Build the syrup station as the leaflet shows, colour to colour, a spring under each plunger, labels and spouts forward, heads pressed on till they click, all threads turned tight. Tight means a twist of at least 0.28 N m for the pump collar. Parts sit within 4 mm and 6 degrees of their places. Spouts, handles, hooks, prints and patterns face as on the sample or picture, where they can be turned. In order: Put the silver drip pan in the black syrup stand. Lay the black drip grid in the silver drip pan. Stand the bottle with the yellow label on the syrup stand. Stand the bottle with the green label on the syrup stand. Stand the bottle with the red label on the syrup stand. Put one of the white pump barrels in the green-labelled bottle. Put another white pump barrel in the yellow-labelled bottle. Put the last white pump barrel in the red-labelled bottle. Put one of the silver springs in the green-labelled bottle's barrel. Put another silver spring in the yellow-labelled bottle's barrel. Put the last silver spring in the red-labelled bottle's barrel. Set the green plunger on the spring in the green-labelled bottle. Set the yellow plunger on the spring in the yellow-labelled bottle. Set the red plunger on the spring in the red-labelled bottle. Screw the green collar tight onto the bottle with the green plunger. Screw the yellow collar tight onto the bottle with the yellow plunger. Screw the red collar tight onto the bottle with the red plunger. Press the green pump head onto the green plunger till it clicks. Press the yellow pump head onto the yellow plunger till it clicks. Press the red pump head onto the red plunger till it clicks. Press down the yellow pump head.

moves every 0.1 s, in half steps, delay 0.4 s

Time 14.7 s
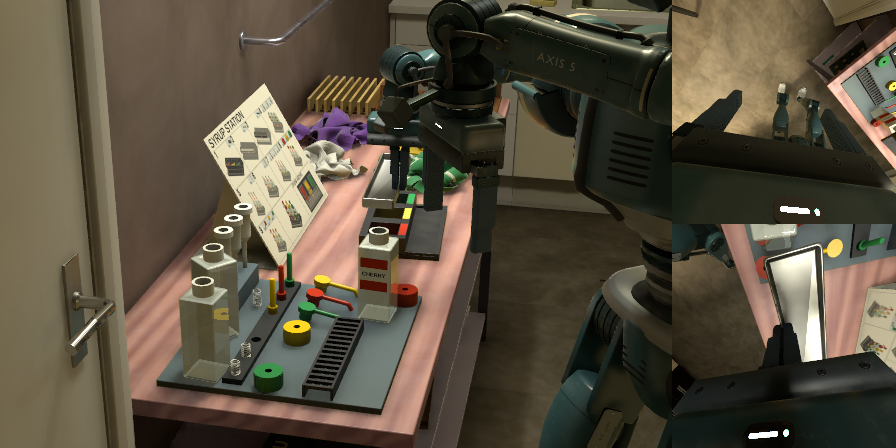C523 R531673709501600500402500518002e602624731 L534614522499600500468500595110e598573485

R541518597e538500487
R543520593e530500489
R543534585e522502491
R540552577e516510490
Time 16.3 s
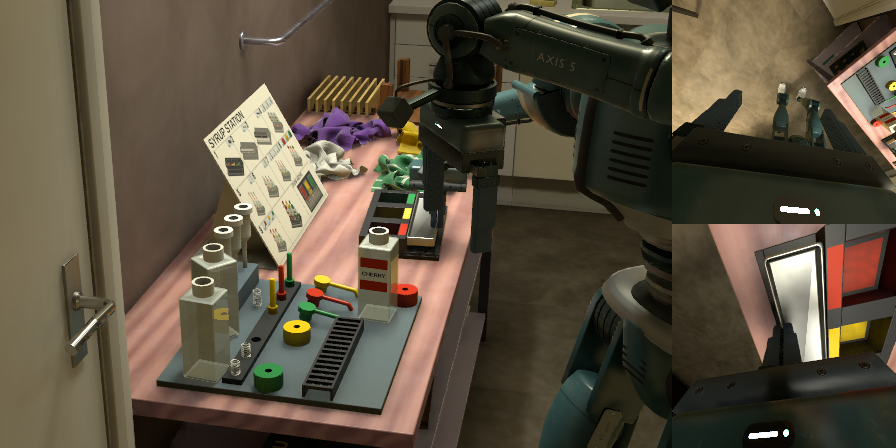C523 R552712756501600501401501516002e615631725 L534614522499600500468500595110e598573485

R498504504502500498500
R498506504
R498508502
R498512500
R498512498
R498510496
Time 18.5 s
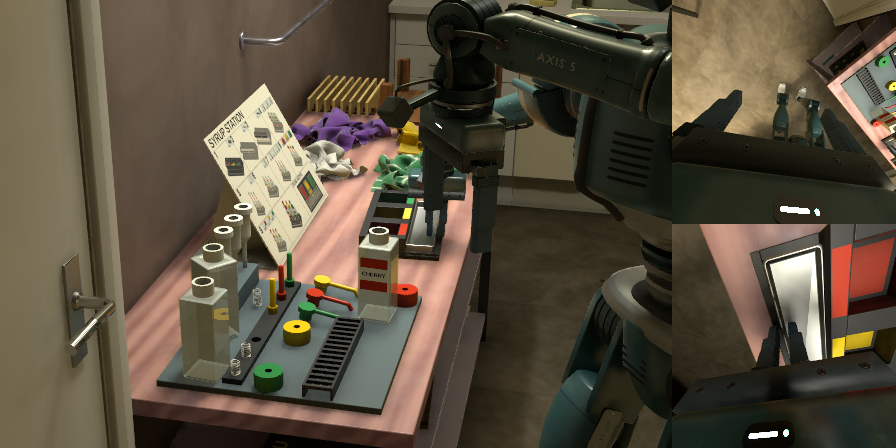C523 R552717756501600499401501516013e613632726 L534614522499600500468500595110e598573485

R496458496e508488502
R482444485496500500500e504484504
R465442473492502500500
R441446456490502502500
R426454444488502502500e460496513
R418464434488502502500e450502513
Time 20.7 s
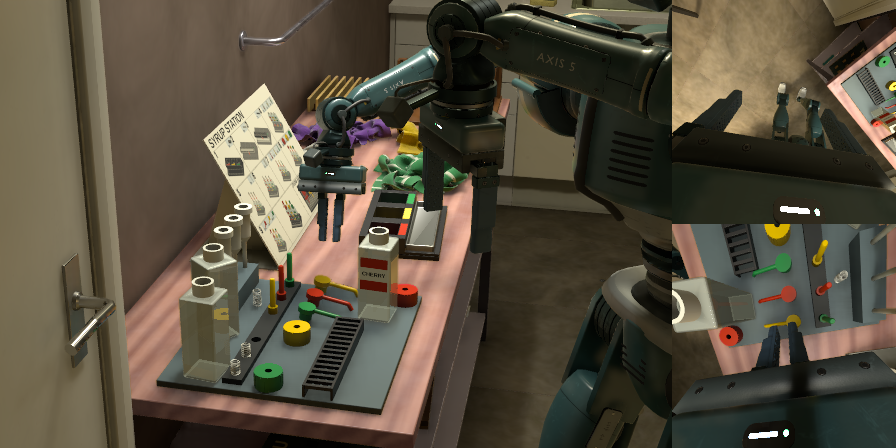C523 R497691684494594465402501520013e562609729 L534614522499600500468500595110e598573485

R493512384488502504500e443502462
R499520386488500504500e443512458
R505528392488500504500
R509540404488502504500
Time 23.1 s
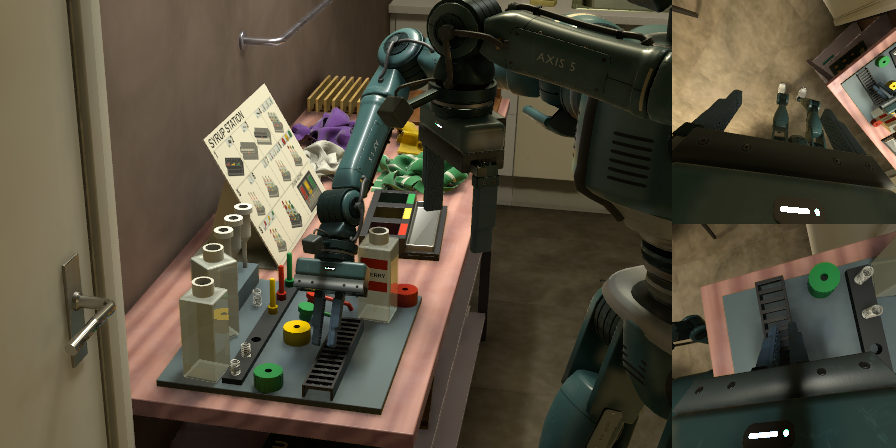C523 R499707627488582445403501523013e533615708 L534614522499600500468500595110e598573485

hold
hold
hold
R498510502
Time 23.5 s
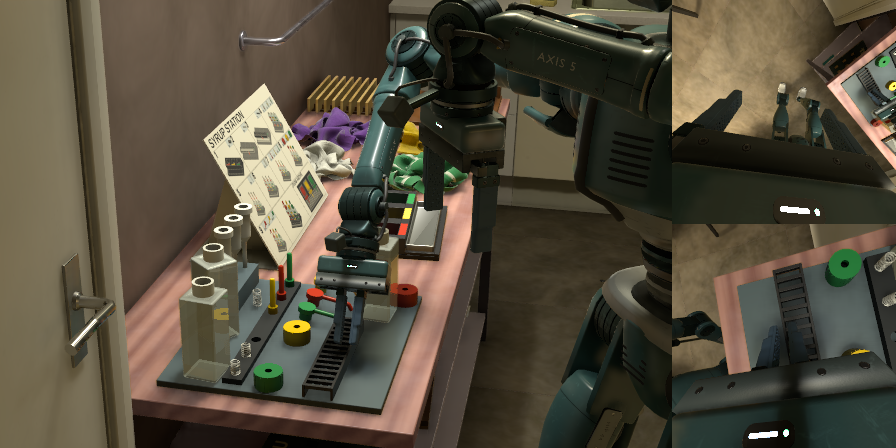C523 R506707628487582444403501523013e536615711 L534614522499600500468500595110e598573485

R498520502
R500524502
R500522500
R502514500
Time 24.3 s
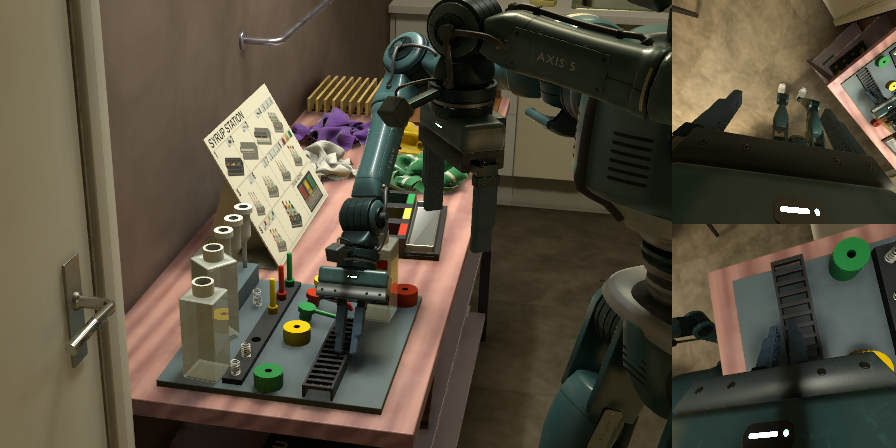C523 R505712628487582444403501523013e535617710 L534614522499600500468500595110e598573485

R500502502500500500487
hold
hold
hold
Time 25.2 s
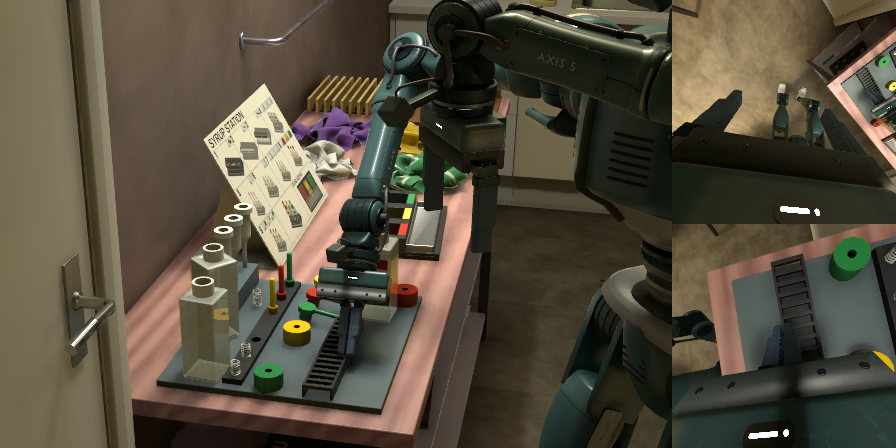C523 R505712628487582444403500522003e535617710 L534614522499600500468500595110e598573485

Re520524513
Re518524509
Re518524509
Re520526509
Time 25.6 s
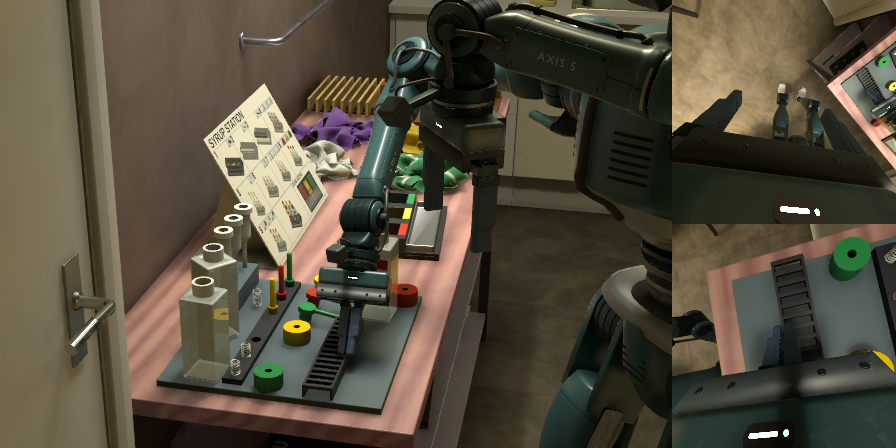C523 R505712628487582445403500523003e537621712 L534614522499600500468500595110e598573485

Re520528507
Re518522507
Re518524505
Re520526505
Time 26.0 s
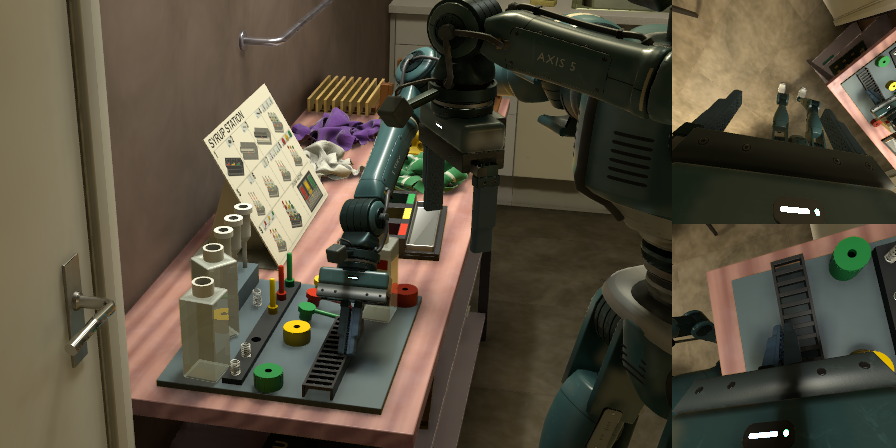C523 R505712628487582445403500522003e541626714 L534614522499600500468500595110e598573485

R500502500498502500500e520526505
Re520526503
hold
hold
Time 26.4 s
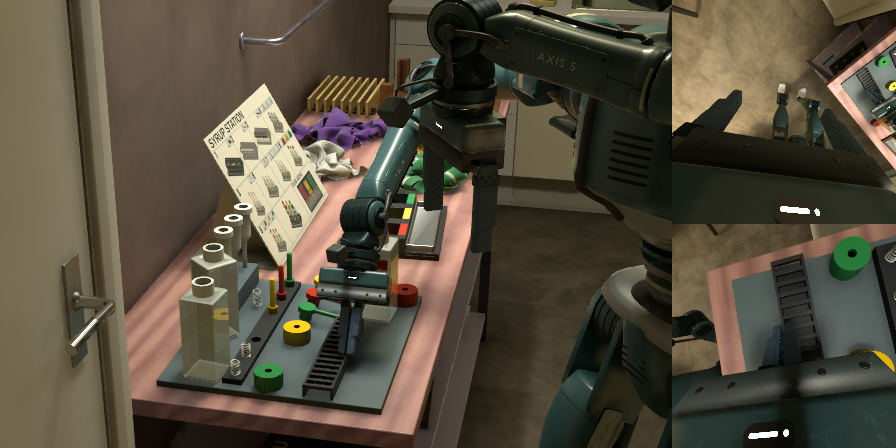C523 R505712628487582445403500522003e546631715 L534614522499600500468500595110e598572485

hold
R502484496
R502462496
R498432498500498500500
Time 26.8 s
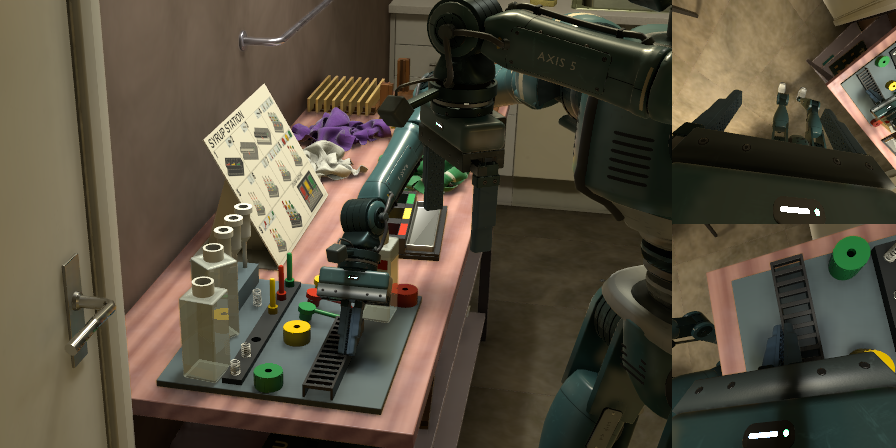C523 R505712628487582445403500523003e548634716 L534614522499600500468500595110e598572485

R498410502500498498500
R496396510
R495396520500498498500
R491404538
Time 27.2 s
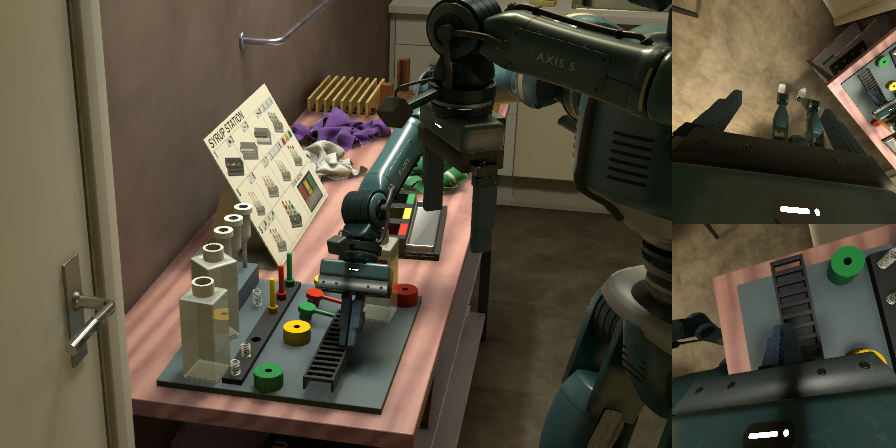C523 R506704628487582445403500523003e549631717 L534614522499600500468500595110e598572485

R486418554500498498500
R486448574
R483476590500500498500
R487496600500500498500
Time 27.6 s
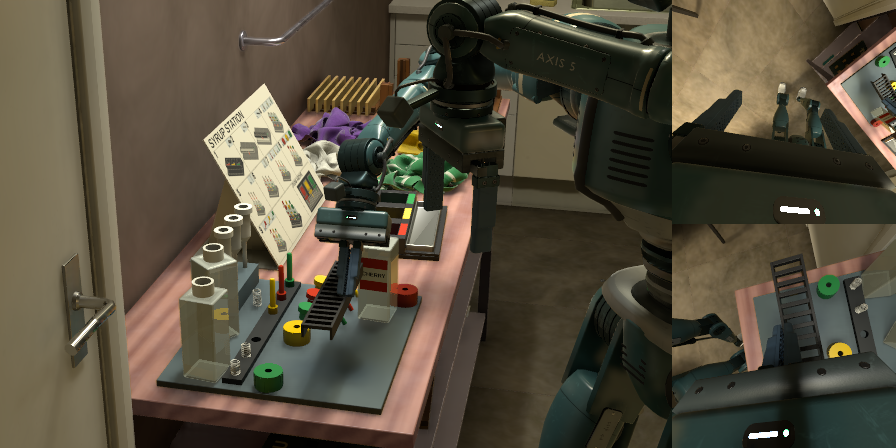C523 R505682633489583445402501522003e552619723 L534614522499600500468500595110e598572485

R489504608500498498500
R495508610500498498500
R499508608500498498500
R503508608
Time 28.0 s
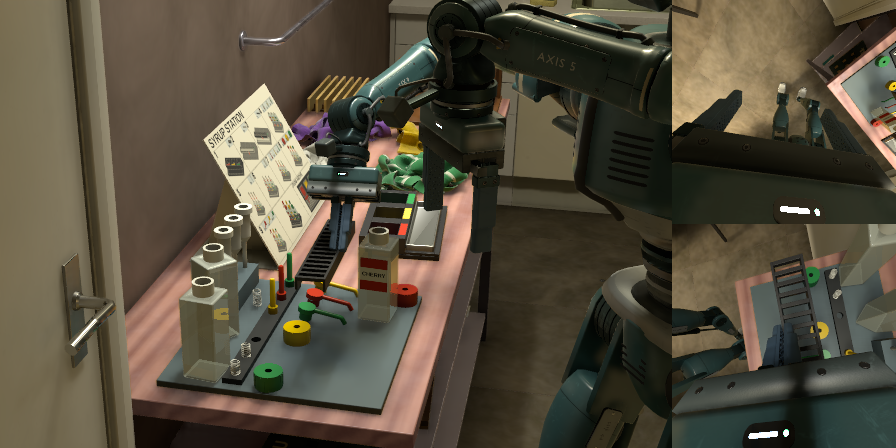C523 R502675651490583445402503521003e561607728 L534614522499600500468500595110e598572485

R509510606500498498500
R515508606
R519508607502498498500
R525508607502498498500e524492505
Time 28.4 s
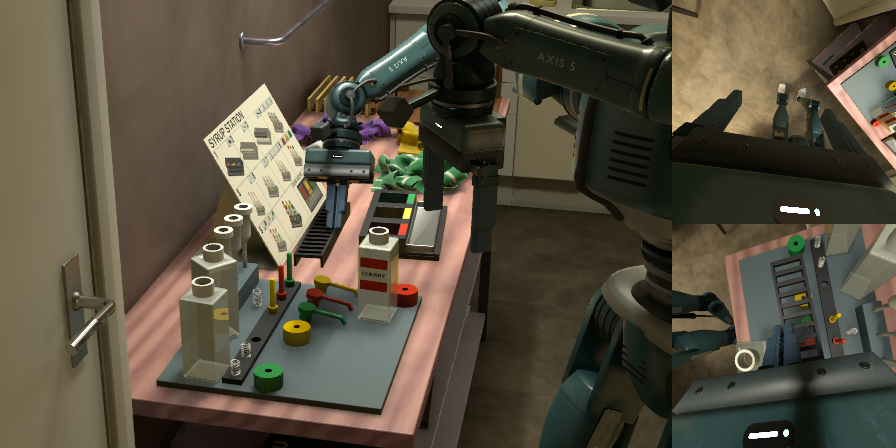C523 R501676675492582444402504520003e568598730 L534614522499600500468500595110e598572485

R531508605e522496505
R535506601500498498500e516494502
R541508599e510492500
R545508597502498498500
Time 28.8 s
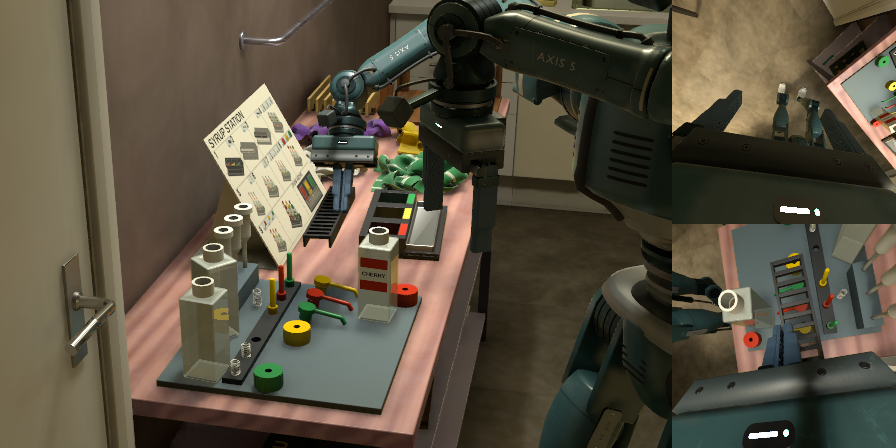C523 R505678698494583444402506519003e573595731 L534614522499600500468500595110e598572485

R551506596502498498500
R555506594
R559506592500498498500
R563506586
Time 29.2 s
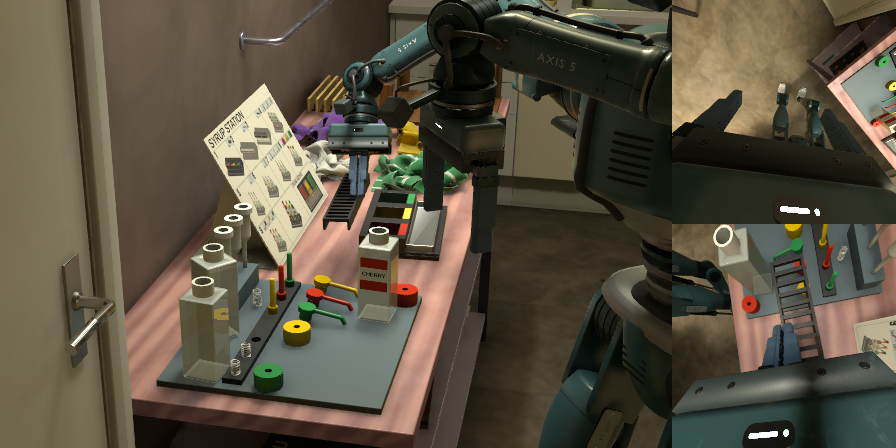C523 R514680720495583444402507518003e576593731 L534614522499600500468500595110e598573485

R568508584502498498500
R570508582502498496500
R572510578
R572526570
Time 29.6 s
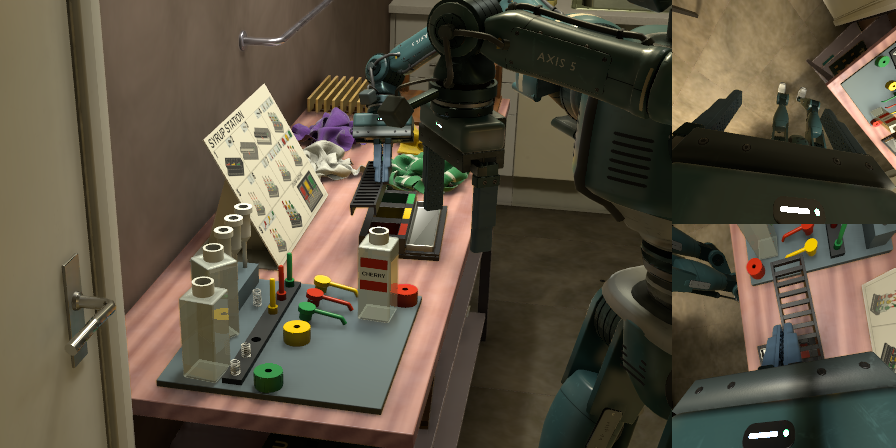C523 R527681739496582444402508517003e577593732 L534614522499600500468500595110e598573485

R566544562500498498500
R545552541
R525556523
R520558515502500496500
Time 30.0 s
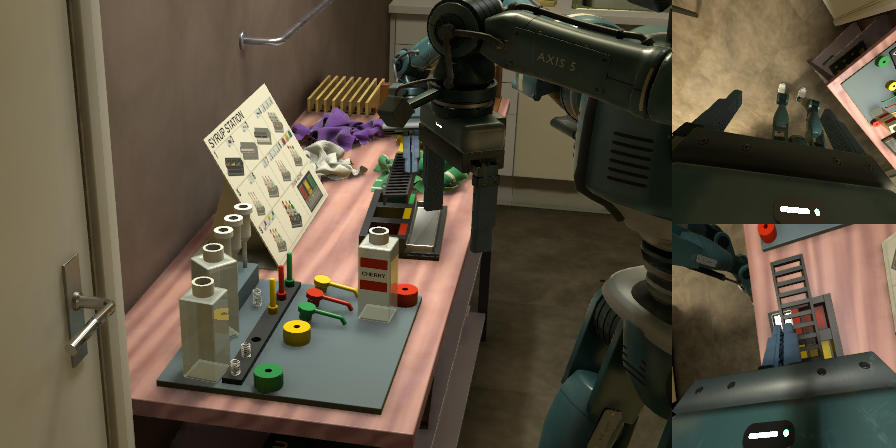C523 R542684756498583444402509517003e574599732 L534614522499600500468500595110e598573485

R514554510502500498500
R506550506
R504536502500500500500
hold
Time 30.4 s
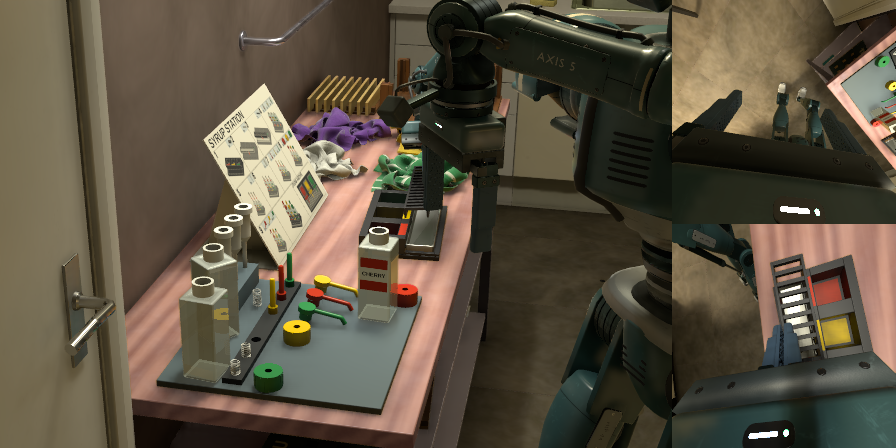C523 R550696763500583444402510516003e564615729 L534614522499600500468500595110e598573485

R500500500
hold
hold
hold
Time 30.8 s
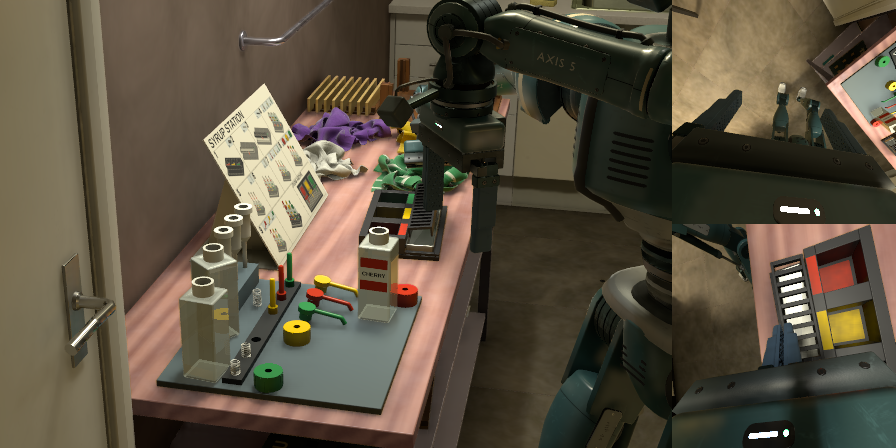C523 R550703764501583444402511515003e565628726 L534614522499600500468500595110e598573485

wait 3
R502500500e510498506
Re514494508
hold
hold
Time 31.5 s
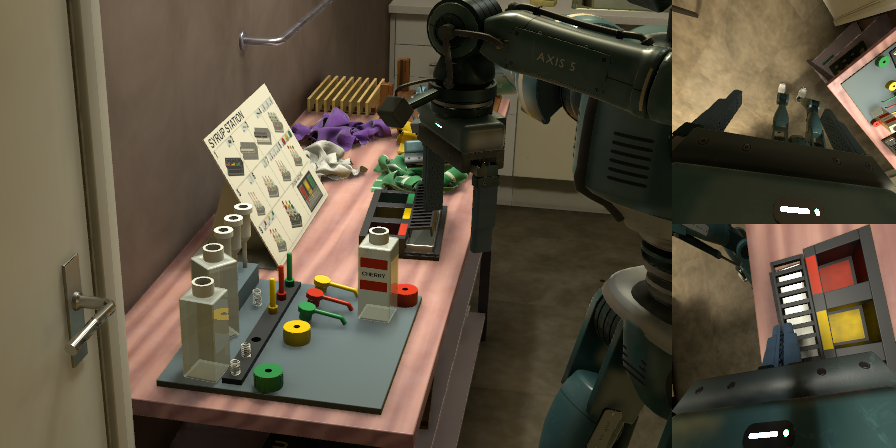C523 R550703764500583444402511515003e564627727 L534614522499600500468500595110e598573485

R498500500
Re508500504
hold
hold
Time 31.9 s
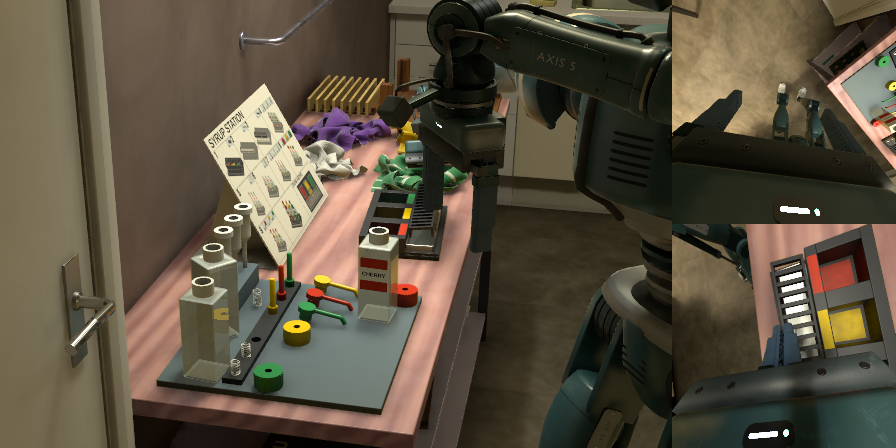C523 R551703764501583444402511515003e566627727 L534614522499600500468500595110e598573485

hold
R500500500e510498504
Re512498504
R502498502
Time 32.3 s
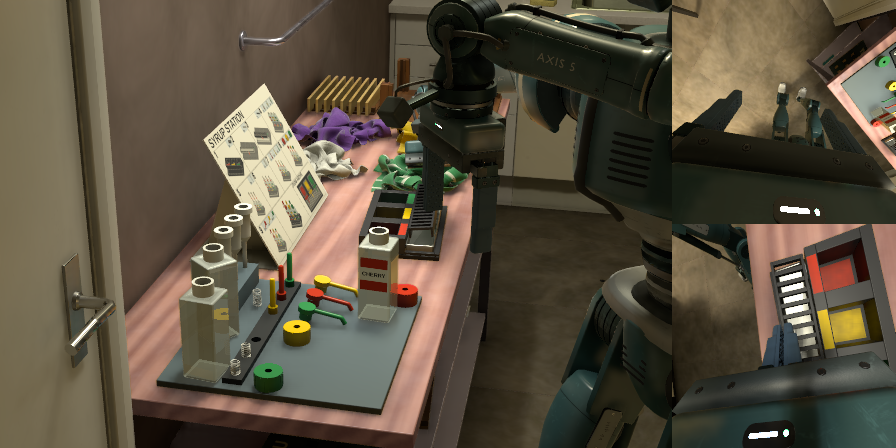C523 R551703764501583444402511515003e567626728 L534614522499600500468500595110e598573485

R500498502500502502500
hold
Re510500502
hold
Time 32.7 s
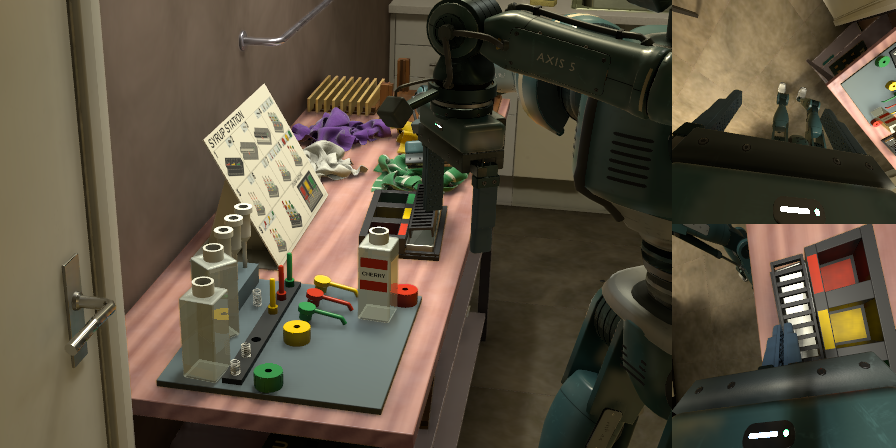C523 R551703764501583444402511515003e569626728 L534614522499600500468500595110e598573485

R502502498
R502504496
R500506498
R500510498
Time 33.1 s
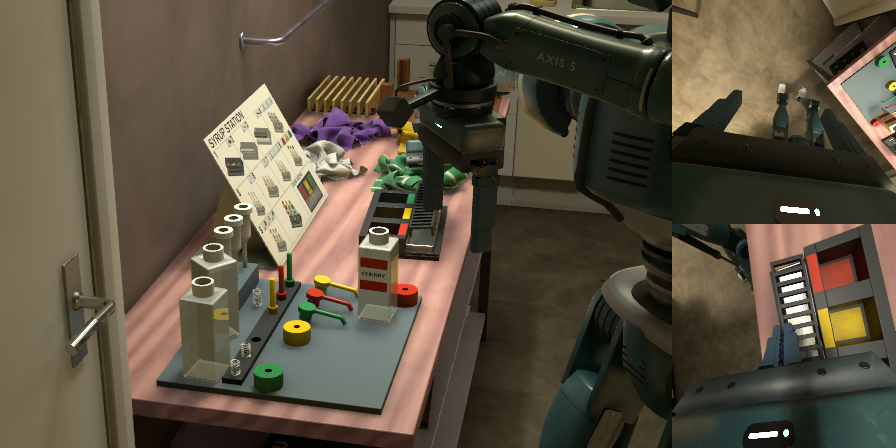C523 R551703764500583444402510515003e570626729 L534614522499600500468500595110e598573485

R500512498
R498510500
R494508496
R492506494
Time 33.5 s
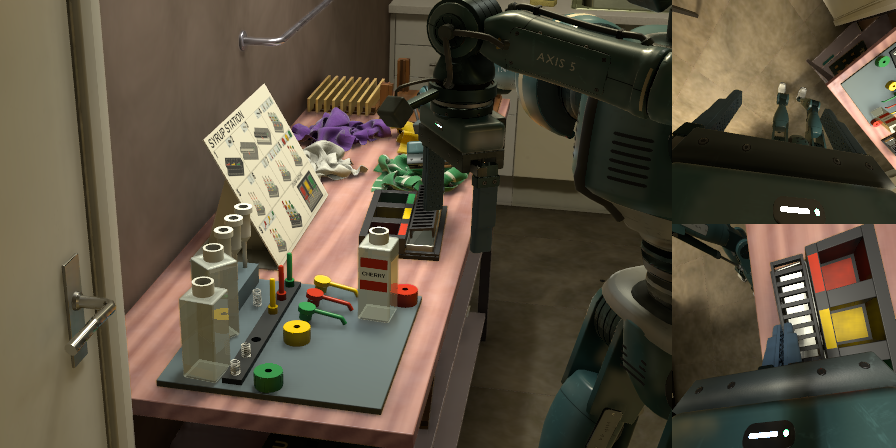C523 R551704763500583444402510515003e570627729 L534614522499600500468500595110e598573485

R498510498500500508500
R502518500500500516500
R502520500500500516500
R504516498500500510500e512542490
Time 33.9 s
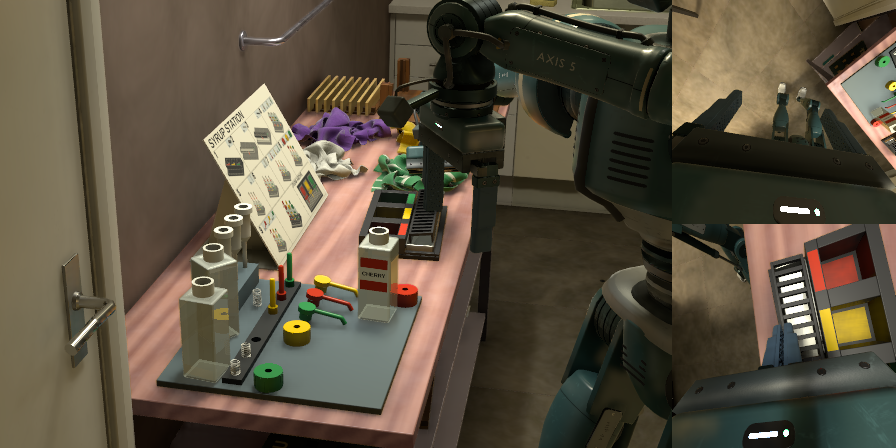C523 R550706762500583444402510515003e570629728 L534614522499600500468500595110e598573485

R504510498e506532490
hold
hold
hold
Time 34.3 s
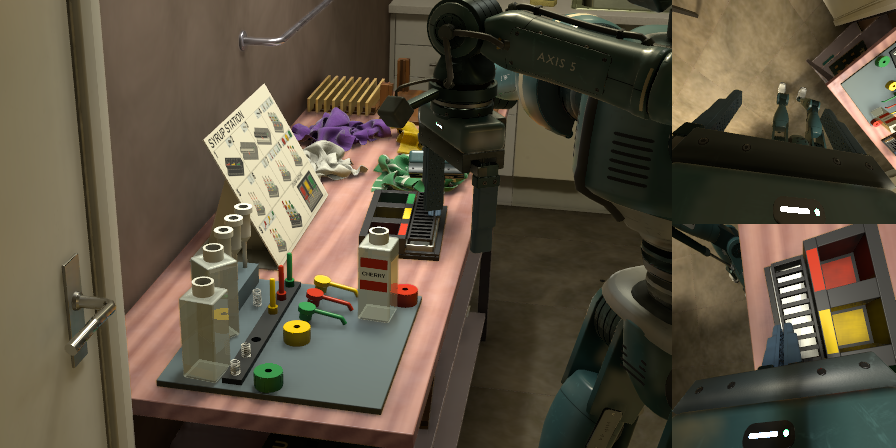C523 R550709763492583444401501515003e573634727 L534614522499600500468500595110e598572485

hold
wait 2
R502510496e506488506
R502512494e508474512
R502514490
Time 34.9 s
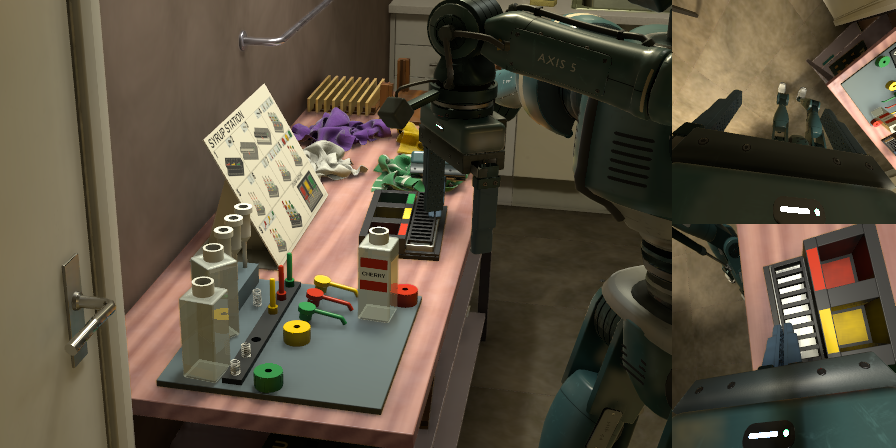C523 R550709763491582444401499515003e573636726 L534614522499600500468500595110e598573485

R502518490
R502520492
hold
R500508498
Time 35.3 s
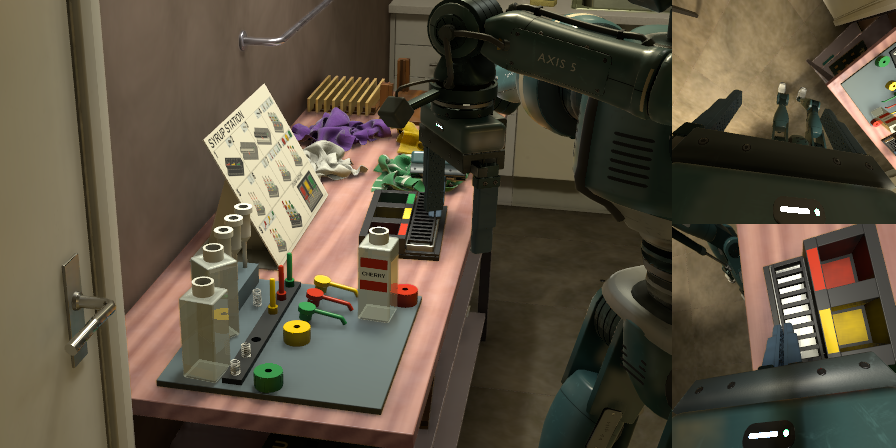C523 R550709762491582444401499515003e574631728 L534614522499600500468500595110e598573485

Re496530490
hold
hold
hold
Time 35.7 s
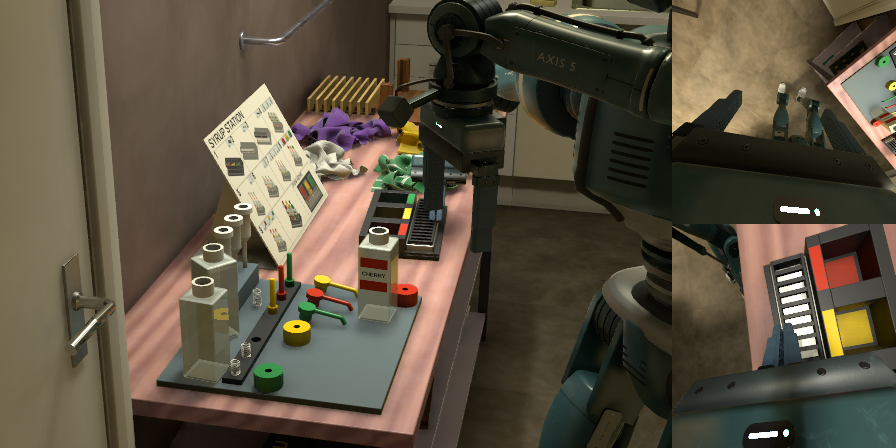C523 R550711762491582444401500515003e574633728 L534614522499600500468500595110e598573485

R500508498500500500511
hold
hold
hold
hold
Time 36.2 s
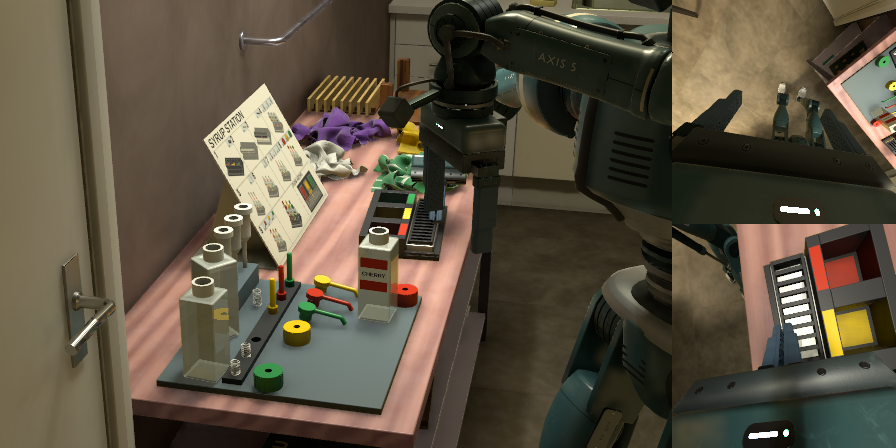C523 R551711762491582444401500515003e574635727 L534614522499600500468500595110e598573485

hold
R494492502e502464514
R486476500
R466470495
R442474490
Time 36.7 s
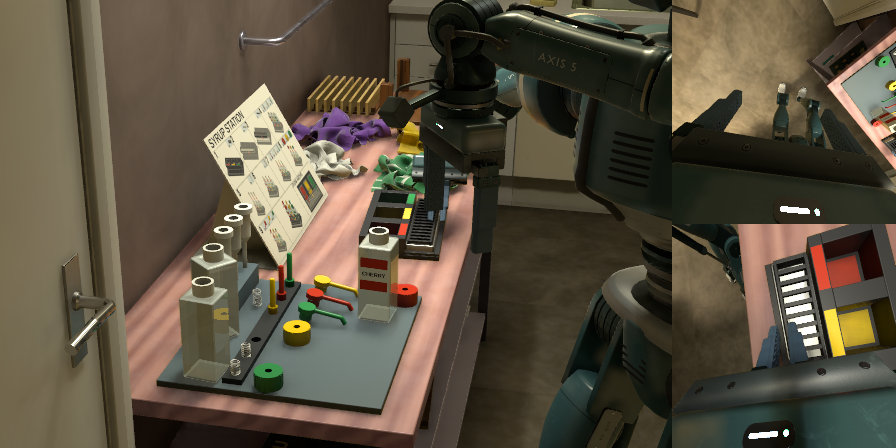C523 R551711762491582444401500515013e574635727 L534614522499600500468500595110e598573485

R424478486
R415478479
R409478471
R403474465
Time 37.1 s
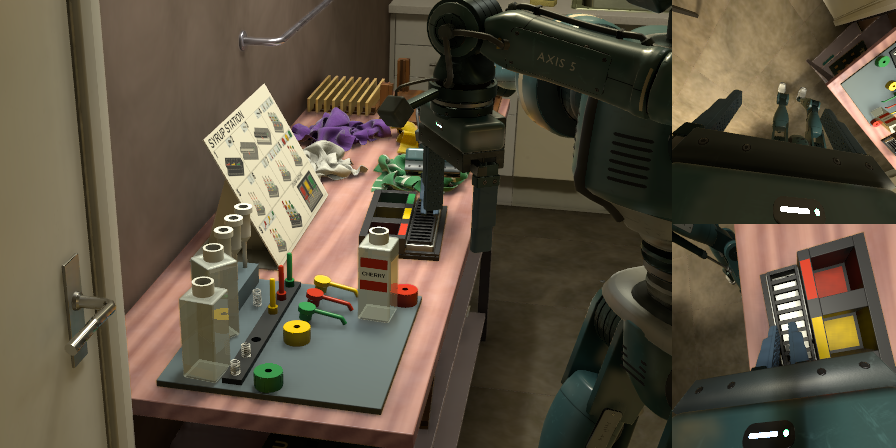C523 R544706760491582444401500515014e571625729 L534614522499600500468500595110e598573485

R403474459
R405474455500500500540
R409474453500502500540
R409472449504506500540
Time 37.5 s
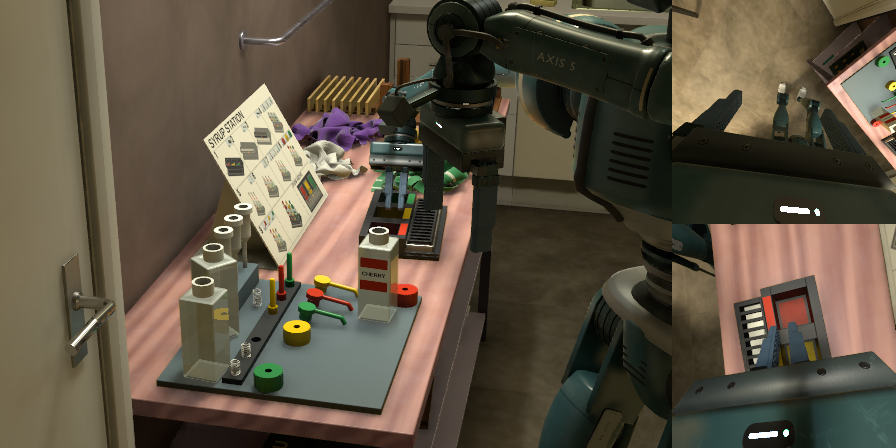C523 R524701754492582444401500515014e564623728 L534614522499600500468500595110e598573485

R412472445508510500540
R414470443512514498532
R418472440514518498500
R420470438514520496500
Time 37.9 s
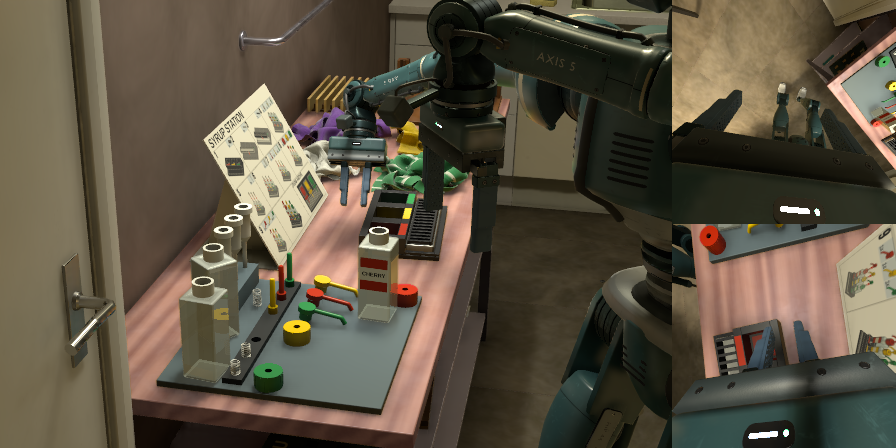C523 R505695744491583445401501517037e560620726 L534614522499600500468500595110e598573485

R424472434516520494500
R426472432518522495500
R430474430518524493500
R432472426518526491500
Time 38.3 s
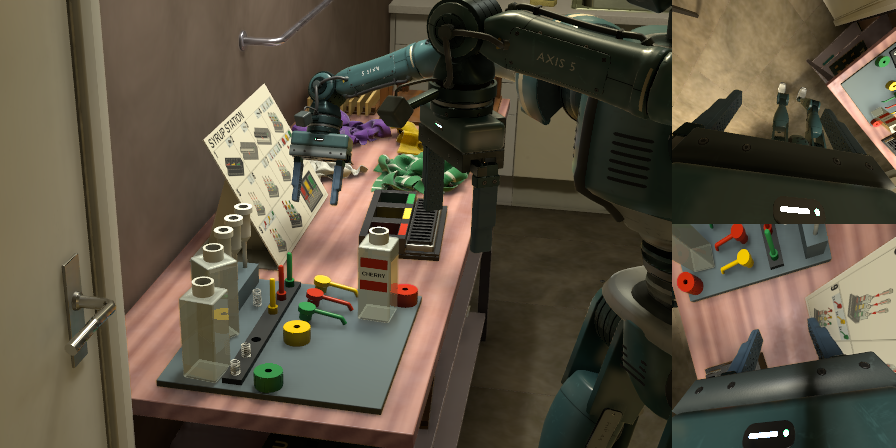C523 R487688731487589455404500529069e559615727 L534614522499600500468500595110e598573485

R434474424518526491500
R438476422518526491500
R442478418518526489500
R446478416518524487500
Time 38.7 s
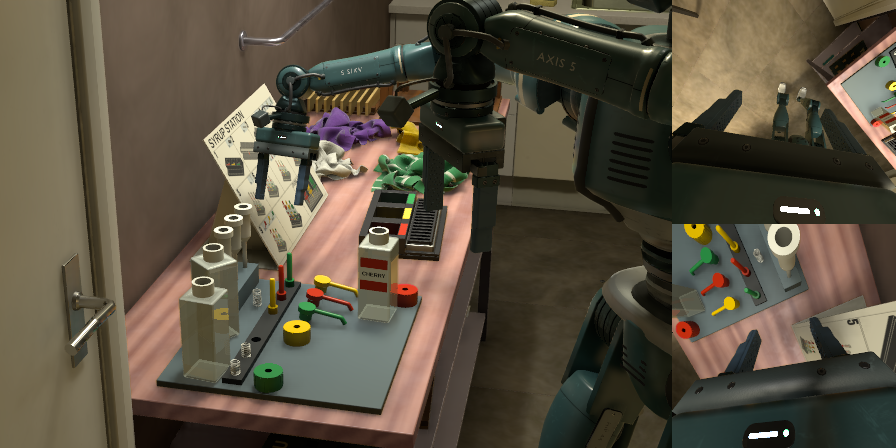C523 R472682716486594470411501545069e553620723 L534614522499600500468500595110e598573485

R451478414516522488500
R455482411514522488500
R459488409512520488500
R461490407510518490500
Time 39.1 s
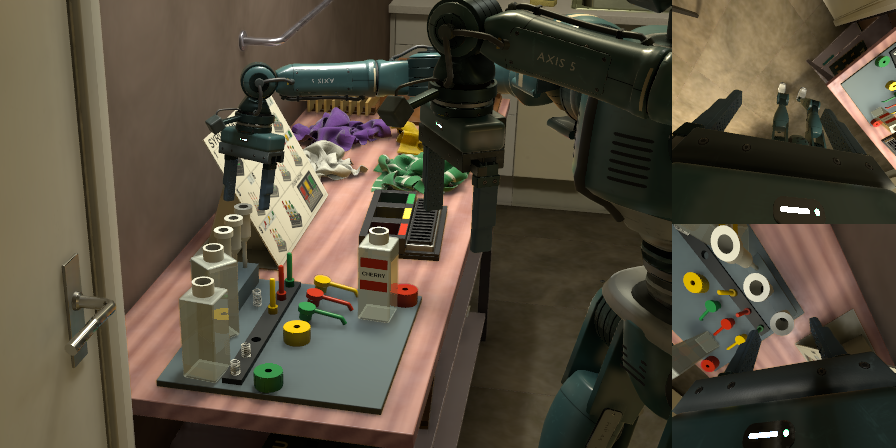C523 R459677699490598486421501561069e539626712 L534614522499600500468500595110e598573485

R465496405510516490500
R473504409508512492500
R480508429504506496500
R487510454
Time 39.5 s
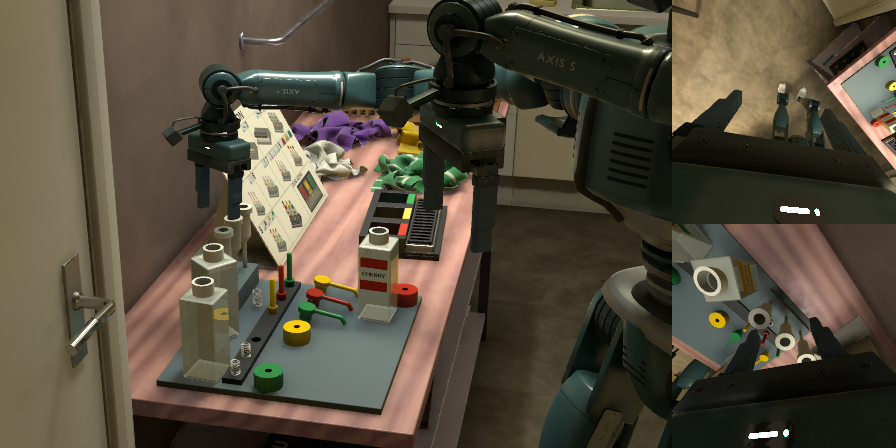C523 R450674679497600496431501573069e525626694 L534614522499600500468500595110e598573485

R495508480
R498504494
hold
hold
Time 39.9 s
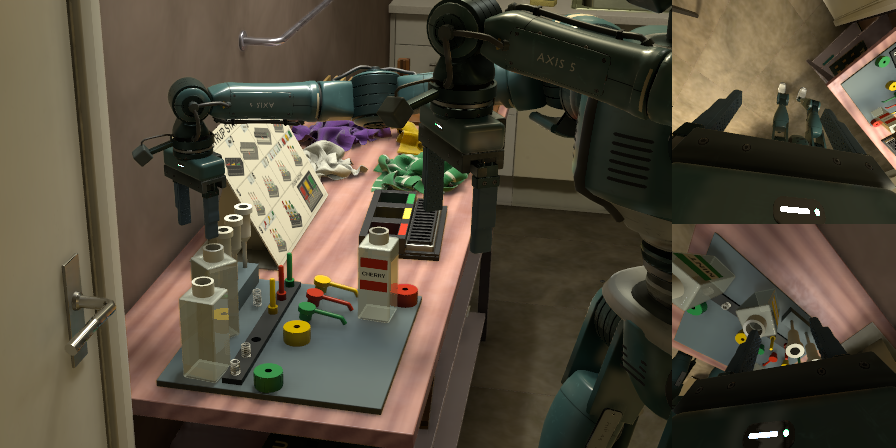C523 R445675663501600500436501577069e518624678 L534614522499600500468500595110e598573485

R516496486500502500500
R531494475
R537492471500502502500
R533492473
R520496485500502500500
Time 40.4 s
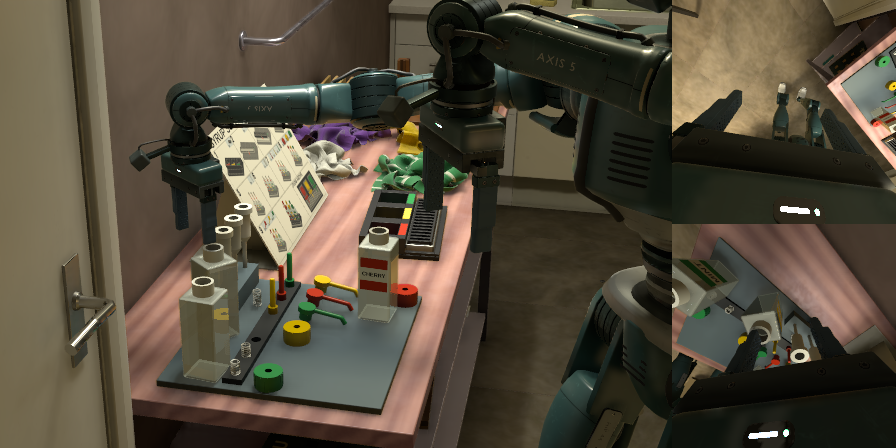C523 R445675662501600500436501577069e518625679 L534614522499600500468500595110e598573485

R506500494
hold
R500500500
R500502500
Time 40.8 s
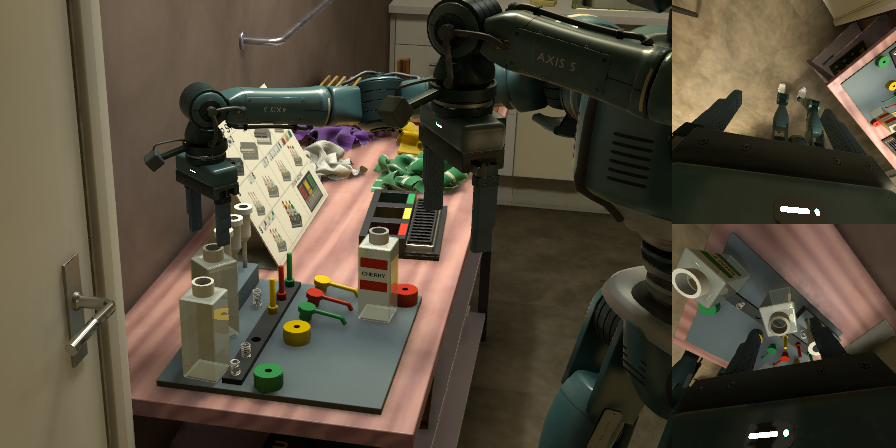C523 R452674656500600500437500577069e521628685 L534614522499600500468500595110e598573485

R500514500500502500500
R498528500
R498540500
R500546500
R502548500
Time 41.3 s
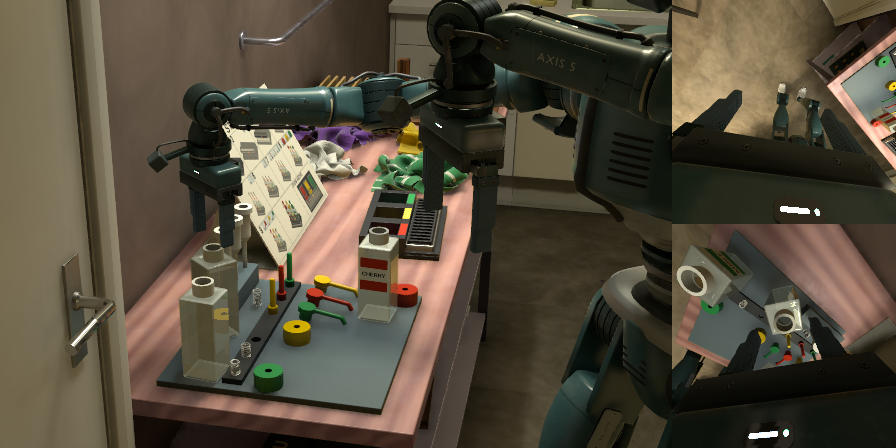C523 R452674656500600500437500578069e521629685 L534614522499600500468500595110e598573485

R500546500
R500540500
R500532500
R500518500
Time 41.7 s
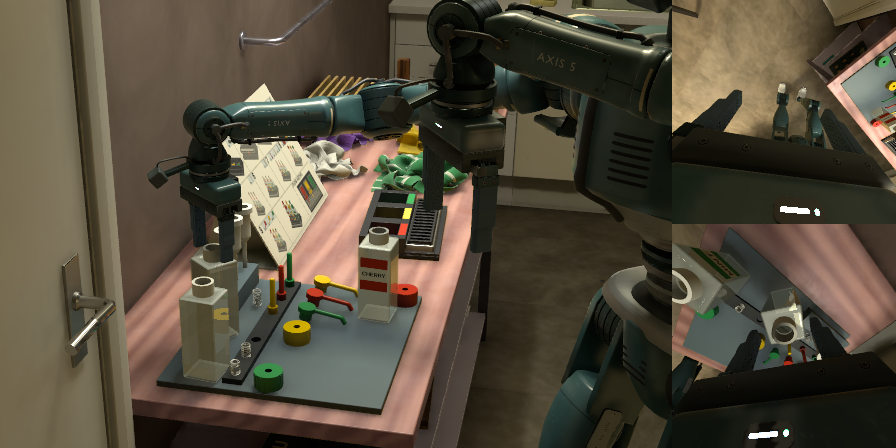C523 R452683656500600500438500578069e522632684 L534614522499600500468500595110e598573485

R500506500
hold
R500500500500502500483
hold
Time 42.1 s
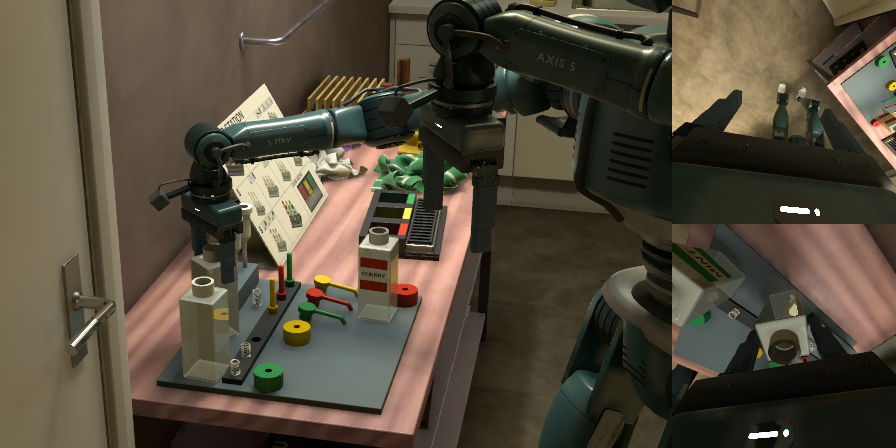C523 R452691656500600500438500578069e522634682 L534614522499600500468500595110e598573485

hold
hold
hold
hold
